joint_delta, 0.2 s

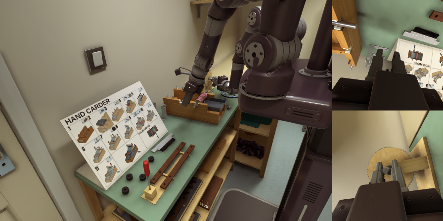R joints 38 72 67 35 -1 -84 93, 467 -506 93, 80 -60 -2, 2 5 -100, 19. L joints -31 -4 84 76 114 -15 101, 398 43 170, 38 4 -93, -11 99 0, 22. Torso joints 816. Base. Camera -5 752 581, 52 -70 -48, -82 -56 -7

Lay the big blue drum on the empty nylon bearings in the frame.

R499511496490501485509482 L500498503499498500501500 B500500500
